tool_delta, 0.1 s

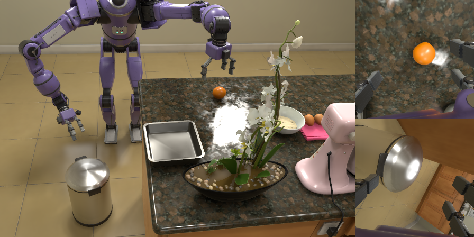R -486 1418 1448, 50 55 -67, 35 -84 -42, 128. L 242 878 1356, 5 100 -4, 82 -2 57, 128. Camera 1916, 5 65 76, 100 -7 0

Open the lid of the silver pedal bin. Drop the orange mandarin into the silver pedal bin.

R501459520495491508500 L478516505498496500500
